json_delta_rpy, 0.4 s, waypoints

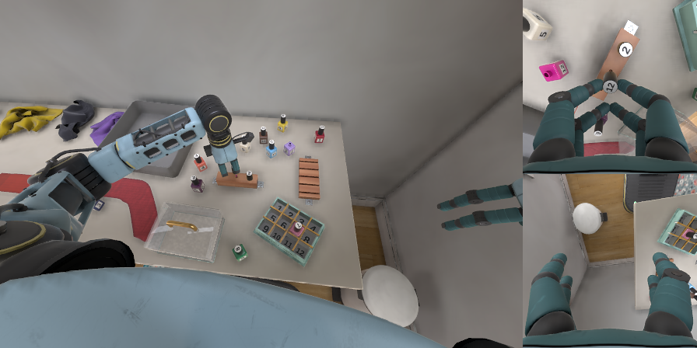R 319 -366 294, 0 0 -100, 0 100 0, 112, tips 19 -66 131, 19 66 131, -19 66 131, -19 -66 131. L 441 183 106, 0 0 -100, -83 -56 0, 15, tips 18 16 130, 19 -15 130, -19 -7 127, -19 7 127. Base. Camera 119 -12 645, 51 14 -85, 23 -97 -2

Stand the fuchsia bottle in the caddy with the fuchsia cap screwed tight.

{"right": {"position": {"x": 0.1, "y": 0.1, "z": -0.2}, "rotation": {"roll": 0.1, "pitch": 0.0, "yaw": 0.0}, "thumb": {"thumb_x": 0.0, "thumb_y": 0.1, "thumb_z": 0.0}, "index": {"index_x": 0.0, "index_y": -0.1, "index_z": 0.0}, "middle": {"middle_x": 0.0, "middle_y": -0.1, "middle_z": 0.0}, "ring": {"ring_x": 0.0, "ring_y": 0.1, "ring_z": 0.1}}, "left": {"position": {"x": 27.6, "y": 14.8, "z": 41.9}, "rotation": {"roll": 0.1, "pitch": 0.1, "yaw": 29.4}, "grip": 0.01, "thumb": {"thumb_x": 0.0, "thumb_y": -6.7, "thumb_z": -2.3}, "index": {"index_x": 0.0, "index_y": 11.5, "index_z": -4.2}, "middle": {"middle_x": 0.0, "middle_y": 2.9, "middle_z": -1.5}, "ring": {"ring_x": 0.0, "ring_y": -3.0, "ring_z": -1.5}}, "base": {"forward": -0.1, "left": 0.0, "turn_left": 0.0}}
